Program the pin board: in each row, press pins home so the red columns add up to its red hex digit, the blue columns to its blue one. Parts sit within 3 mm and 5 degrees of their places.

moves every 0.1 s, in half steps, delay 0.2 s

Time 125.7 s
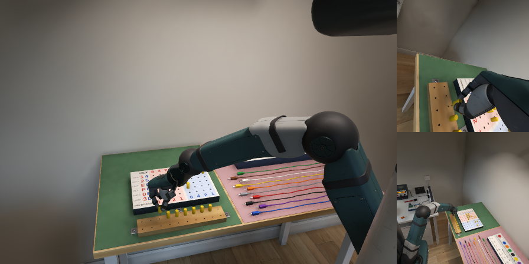C526 R475651424500600500418500558000t515536624i517557625m506544570e565556365

R552490563499516499500i501494498m500500497
R559496574500518500500m500500497
R564500577500518500500m500500497
R567500577500518500500t501508498i501493498
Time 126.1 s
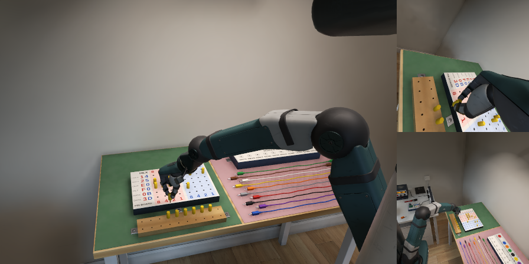C526 R485646435500600500425500566001t515535624i516558626m506544567e570555368

R566500578500518500500
R566500578500518500500
R559504568501516499500t501508497i501491497
R550512558501512499500t501507498i501493498m500501499
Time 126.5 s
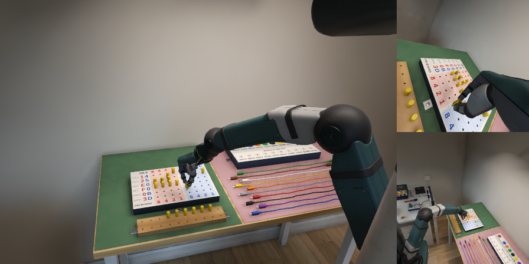C526 R499646451500600500435500576000t515536624i516558626m506544564e573556373

R536520543500510500500t501506498
R526526528500506500500
R513524515m500499500
R505514506
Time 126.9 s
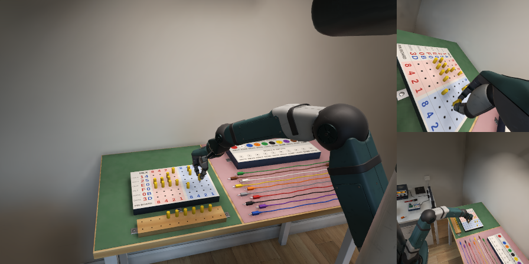C526 R507649462500600499441500581001t515536624i516558626m506545564e574557377

R503508500
hold
hold
hold
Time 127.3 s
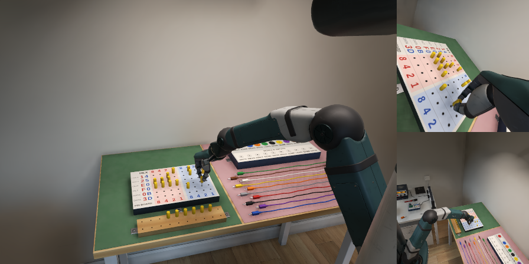C526 R509653463500600500442500582001t515535624i516558626m506544564e574558378

R500502503
R500508506
R500512503500502500500
R501516499
R503516497
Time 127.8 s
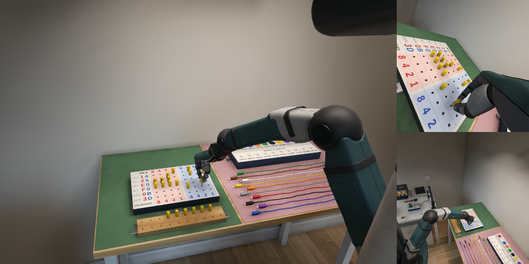C526 R509654464500600500443500582001t515535624i516558626m506544564e573559379

R503516497500500500500
Rt501508498i501492497
Rt501509497i501491496
Rt501511497i502489496m500501499
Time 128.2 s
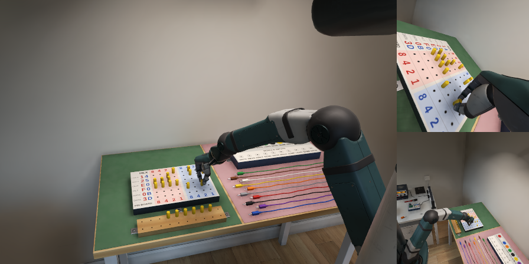C526 R509657464500600500443500582000t515536624i516558626m506544564e573560380

Rt501512496i502488496
Rt501513496i502487496
Rt502514496i503486495
Rt501510497i502489496
R500502497t500503499i500496499
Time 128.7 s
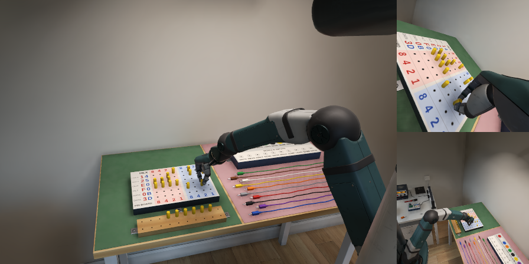C526 R509657464500600500443500582000t515537624i516558625m506545563e573560380

R500500497t500499500i499501500
R501498499t500497500i499503500
R501494499t501495500i500505500
R503484497t501494500i500505500m500498504
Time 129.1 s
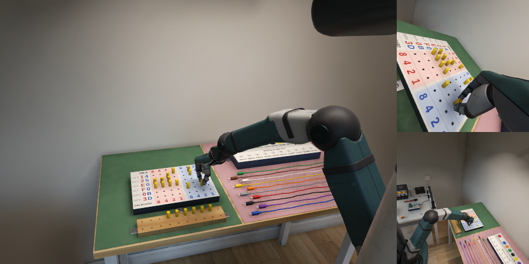C526 R509656463500600500443500582003t514535624i516560626m506545563e573559380

R503476494m500499504
R509480489m500500506
R515488484t500499500m500500503
R513496488m500498505
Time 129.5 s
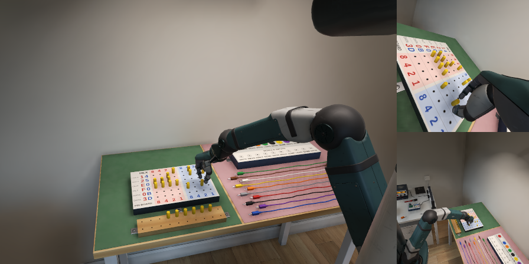C526 R510653462500600500443500582010t515529624i516565626m507544566e574558378

R507508493m500498504
R503520497m500500505
R503532497m500500502
R501540499m500501502
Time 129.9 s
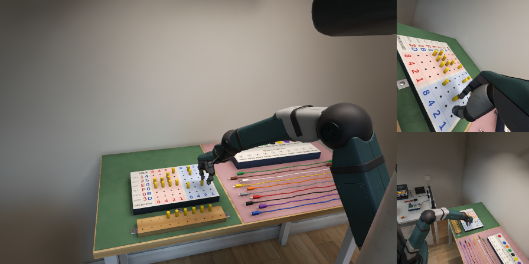C526 R512653460500600500443499582010t515529624i516565626m507542572e575556376

R503542497i499500500
R504544496
Ri499502501
hold
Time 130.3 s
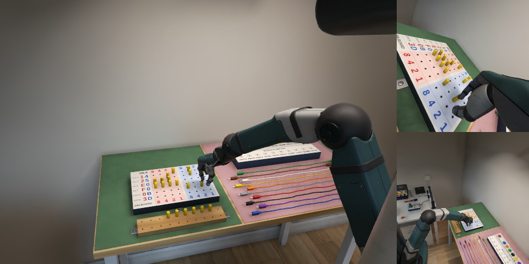C526 R512654461498600503443496582009t515529624i515563624m507543574e575557377

Ri499503502
R506538495
R506520495i499504502
R505500493i499504502
R496486490
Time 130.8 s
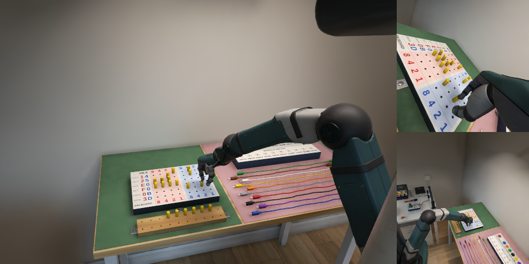C526 R512654461498600503443496582009t515529624i515564625m507543574e575557377

R487476482497496497500
R475476469499492499500i501498499
R462486459500488500500
R452494447500486500500
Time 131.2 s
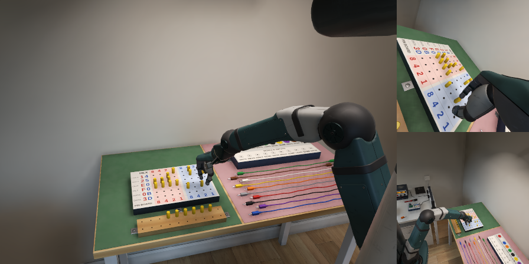C526 R510651457500600500441500581011t515529624i515567626m507543574e576556374

R445498436500484500500
R443500431500484500500
R441500432500484500500
R440500433500484500500
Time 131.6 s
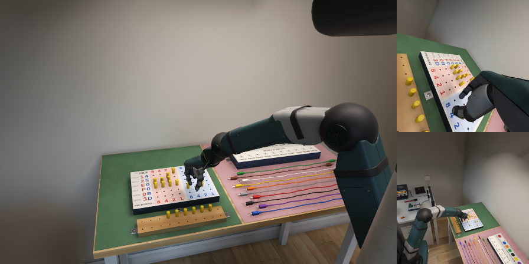C526 R500649445500600501432500574010t515529624i516565625m507543574e574554370

R442502433500484500500
R448508439500486500500
R456516448500488500500
R466530463500490500500
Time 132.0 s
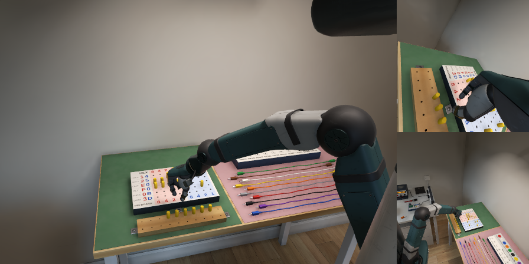C526 R486650430500600500423500564010t515529624i516565625m507543574e570554365

R477540475
R489536485499498501500
R497526494
R500516500500500500500
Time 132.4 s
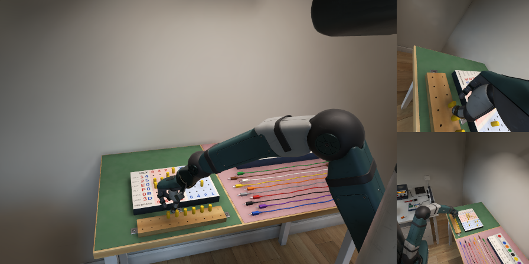C526 R481657424500600500420500560010t515529624i516565625m507543574e566556366

R500508500
hold
hold
hold
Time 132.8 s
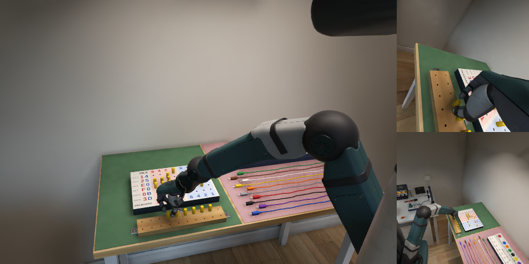C526 R481660424500600500420500560010t515529624i516565625m507543574e565557367

R500502500
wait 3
R501500499t500504500i500495500
R501502499
R501502499t500504500i500495500
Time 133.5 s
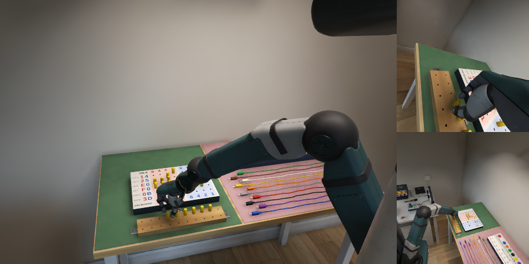C526 R481660424500600500420500560010t515529624i516565625m507543574e564557367

Rt500504500i501495500
R500498500t500504500i501495500
R500496500t500504500i501495500
R500490500t500503499i500496499
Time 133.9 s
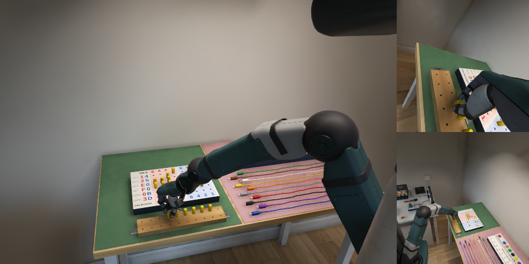C526 R481660424500600500420500560002t515534624i516559626m507543574e565557367

R500482500t501508497i501491496m500500498
R500470500t501513495i502486494m500500497
R501460501t501514495m500500497
R509458510500502500500t501514495i502487495m500500497
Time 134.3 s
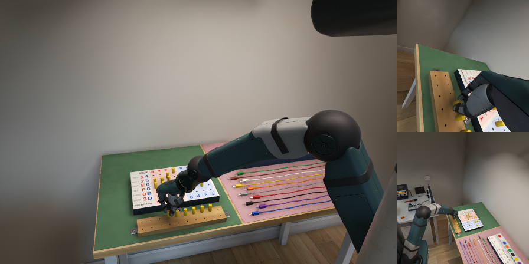C526 R481657424500600500420500560001t516534624i516557625m507544573e566556365

R519460521500506500500m500500497
R529468535500508500500m500500497
R540478550500512500500m500500497
R553490565500516500500
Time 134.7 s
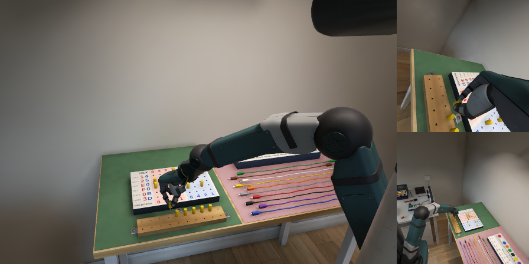C526 R483649426500600500421500561000t515535624i516557625m507544570e569554364

R562498574500518500500m500500497
R564500577500518500500
R564500577500518500500m500500497
R566500578500518500500
